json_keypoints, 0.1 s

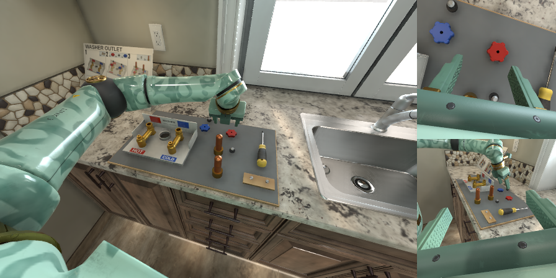R 340 -293 265, 30 95 -7, 91 -27 31, 110. L 603 146 109, 47 10 -88, 18 -98 -2, 68. Base. Camera 140 31 471, 67 27 -69, 38 -93 0
{"right": {"points": [304.1, -407.6, 273.8, 280.8, -276.2, 245.4, 399.6, -310.8, 285.4]}, "left": {"points": [546.4, 133.9, 214.7, 610.7, 103.0, 108.7, 594.7, 189.5, 110.3]}, "base": [0.0, 0.0, 0.000]}

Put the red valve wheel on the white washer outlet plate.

{"right": {"points": [303.9, -407.7, 274.1, 280.5, -276.2, 245.7, 399.2, -310.7, 285.8]}, "left": {"points": [573.0, 115.2, 188.6, 639.8, 88.6, 82.9, 615.7, 173.2, 83.0]}, "base": [0.0, 0.1, 0.000]}
